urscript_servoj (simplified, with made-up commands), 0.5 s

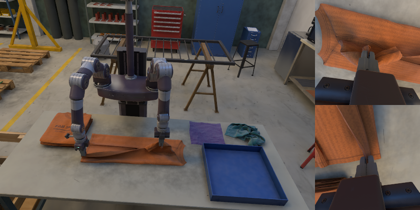R joints 8 52 35 77 -1 16 -97, 452 -242 877, 0 0 -100, 100 0 0, 5. L joints 12 45 18 111 0 6 -7, 389 256 947, 0 0 -100, 6 -100 0, 4. Torso joints 859. Base. Camera 1360 224 1952, -81 -1 -58, -4 100 5
right: servoj([0.1340, 0.9132, 0.6077, 1.3430, -0.0097, 0.2741, -1.6920])
right: rq_move(241)
left: servoj([0.2010, 0.7793, 0.3140, 1.9365, -0.0082, 0.1079, -0.1304])
left: rq_move(245)
set_torso([0.859])
set_base([0.000, 0.000, 0.0000])

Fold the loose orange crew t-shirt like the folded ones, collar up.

right: servoj([0.1264, 0.9190, 0.5665, 1.3069, -0.0077, 0.3457, -1.6865])
right: rq_move(238)
left: servoj([0.1720, 0.7175, 0.1973, 1.8340, -0.0040, 0.3474, -0.1051])
left: rq_move(239)
